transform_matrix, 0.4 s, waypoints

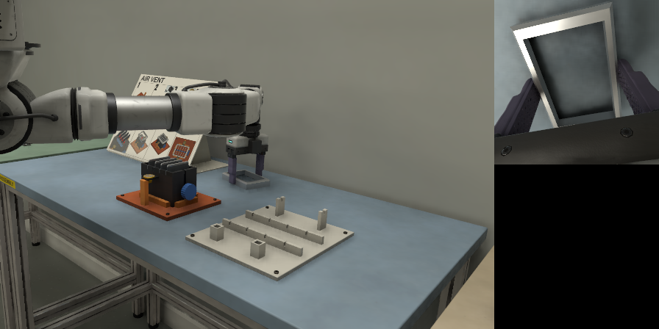R 877 -15 16, 0 0 -100, 95 -32 0, 79. Base. Camera -67 -678 346, 79 56 -25, 58 -81 4
matrix: 0.320 0.948 0.003 0.877 0.948 -0.320 0.005 -0.015 0.006 0.002 -1.000 0.016; gripper: 0.079
base: 0.000 0.000 0.000

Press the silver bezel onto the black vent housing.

matrix: 0.320 0.947 0.004 0.874 0.947 -0.320 0.005 -0.014 0.006 0.002 -1.000 0.083; gripper: 0.070
